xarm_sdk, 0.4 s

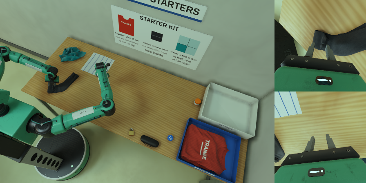R 652 -324 967, 1 1 -100, -3 -100 -1, 40. L 469 132 892, -19 34 -92, 45 -81 -38, 39. Base. Camera -30 -878 2303, 46 15 -88, 37 -93 3
right.set_servo_cartesian([652.3, -324.2, 967.5, -179.2, -0.6, -1.5])
right.set_gripper_position(311)
left.set_servo_cartesian([469.2, 132.2, 891.9, -157.4, 0.0, 29.3])
left.set_gripper_position(301)
base.move(0.0, 0.0, 0.0)

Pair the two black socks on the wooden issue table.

right.set_servo_cartesian([652.4, -323.7, 968.0, -179.3, -0.6, -1.5])
left.set_servo_cartesian([456.4, 155.0, 889.2, -172.8, 0.4, 29.3])
left.set_gripper_position(347)
base.move(-0.1, -0.1, 0.0)
